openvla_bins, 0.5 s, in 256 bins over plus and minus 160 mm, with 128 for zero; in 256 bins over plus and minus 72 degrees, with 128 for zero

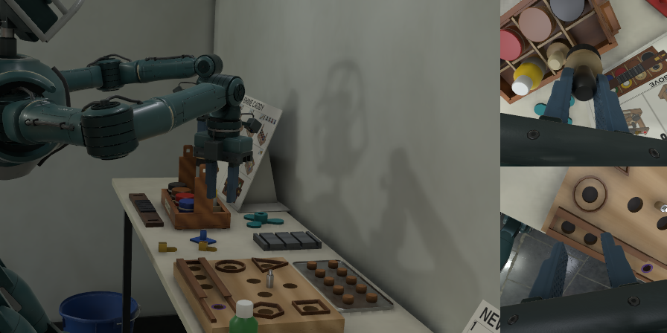R -58 56 1589, -5 97 22, 86 15 -49, 36. L -123 -65 2161, -6 97 22, 50 -16 85, 22. Base. Camera 574, 5 -98 -21

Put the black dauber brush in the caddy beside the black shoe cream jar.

128 128 128 128 128 128 84 120 154 142 128 130 129 0 128 128 128
